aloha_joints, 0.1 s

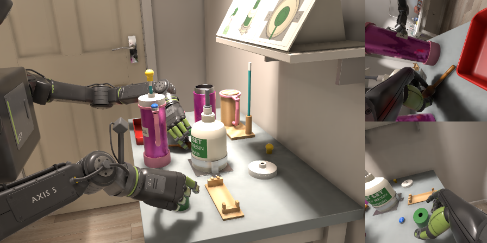R joints 40 83 -49 128 45 -36 104, 470 -252 59, 31 67 -67, 91 -42 0, 51, tips 15 1 125, 15 92 126, 6 44 74, -10 40 66, -21 39 60. L joints 64 36 -59 82 107 -60 -92, 559 67 21, 47 -34 -82, 40 90 -15, 11, tips 15 -28 124, 16 -64 126, 6 -43 74, -10 -40 66, -21 -39 59. Torso joints 238. Base. Camera 382 -857 446, 17 92 -34, 98 -20 -5
[1.113, 0.626, -1.036, 1.437, 1.865, -1.050, -1.609, 0.11, 0.015, -0.028, 0.124, 0.016, -0.064, 0.126, 0.006, -0.043, 0.074, -0.010, -0.040, 0.066, -0.021, -0.039, 0.059, 0.692, 1.453, -0.856, 2.237, 0.792, -0.634, 1.815, 0.54, 0.015, 0.001, 0.125, 0.015, 0.092, 0.126, 0.006, 0.044, 0.074, -0.010, 0.040, 0.066, -0.021, 0.039, 0.060, 0.238, 0.000, 0.000, 0.000]

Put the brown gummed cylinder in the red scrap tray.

[1.114, 0.626, -1.037, 1.438, 1.864, -1.050, -1.608, 0.00, 0.016, -0.045, 0.119, 0.018, -0.045, 0.119, 0.006, -0.043, 0.071, -0.010, -0.040, 0.063, -0.021, -0.039, 0.057, 0.692, 1.453, -0.856, 2.237, 0.792, -0.634, 1.815, 0.53, 0.015, 0.001, 0.125, 0.014, 0.092, 0.126, 0.006, 0.044, 0.074, -0.010, 0.040, 0.065, -0.021, 0.040, 0.060, 0.238, 0.000, 0.000, 0.000]
